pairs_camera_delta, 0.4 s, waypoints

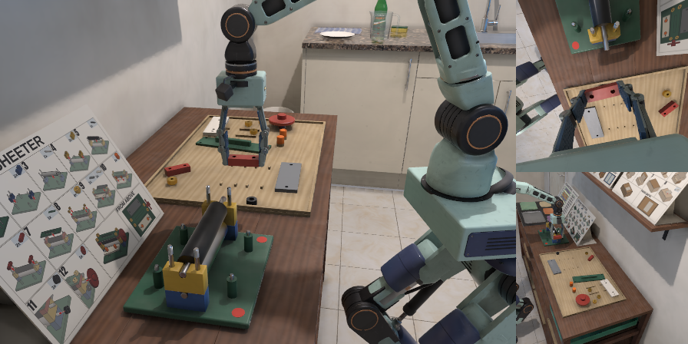R -31 -36 979, 1 90 44, -99 -4 11, 67. Base. Camera 548, -1 -90 -44

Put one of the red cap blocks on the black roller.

position x=-43 y=+24 z=-99 rotation rx=-0.2 ry=+3.3 rz=+1.8 grip=-13 | base forward=+0 left=+0 turn_left=+0.0
